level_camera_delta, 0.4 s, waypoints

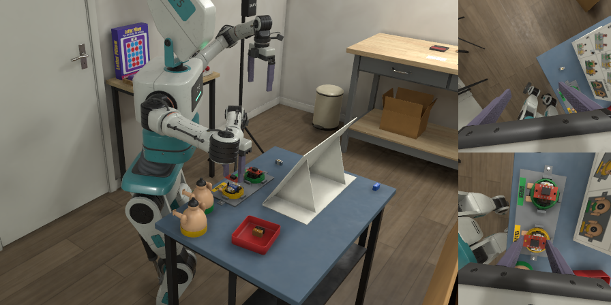R 35 902 1496, 1 100 1, 79 0 -61, 58. L 147 662 1881, 0 100 0, 52 0 -85, 128. Base. Camera 979, 1 47 88, 100 -2 0

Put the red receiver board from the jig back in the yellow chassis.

R499510485499500500495 L500500500
